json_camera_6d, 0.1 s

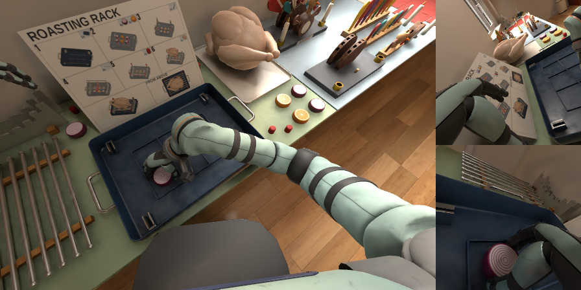R -159 88 496, -5 64 77, -99 -12 3, 51, tips 13 8 105, 18 71 106, 3 72 106. L -403 -84 327, 17 48 86, -56 77 -32, 81, tips 13 10 103, 18 -89 104, 3 -90 105. Base. Head -6 50. Camera 513, 3 -46 -89
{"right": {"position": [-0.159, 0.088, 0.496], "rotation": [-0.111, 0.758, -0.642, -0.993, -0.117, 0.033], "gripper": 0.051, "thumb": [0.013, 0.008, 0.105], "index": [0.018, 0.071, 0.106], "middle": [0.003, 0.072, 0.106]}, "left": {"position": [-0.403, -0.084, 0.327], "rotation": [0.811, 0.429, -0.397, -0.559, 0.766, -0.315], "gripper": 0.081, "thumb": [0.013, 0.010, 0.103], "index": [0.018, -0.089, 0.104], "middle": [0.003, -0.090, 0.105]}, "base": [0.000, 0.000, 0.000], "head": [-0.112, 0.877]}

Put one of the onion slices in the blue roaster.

{"right": {"position": [-0.159, 0.091, 0.502], "rotation": [-0.112, 0.759, -0.642, -0.992, -0.119, 0.033], "gripper": 0.036, "thumb": [0.014, 0.023, 0.104], "index": [0.018, 0.063, 0.105], "middle": [0.003, 0.066, 0.105]}, "left": {"position": [-0.403, -0.084, 0.327], "rotation": [0.811, 0.429, -0.397, -0.559, 0.766, -0.316], "gripper": 0.081, "thumb": [0.013, 0.010, 0.103], "index": [0.018, -0.089, 0.104], "middle": [0.003, -0.090, 0.105]}, "base": [0.000, 0.000, 0.000], "head": [-0.112, 0.877]}
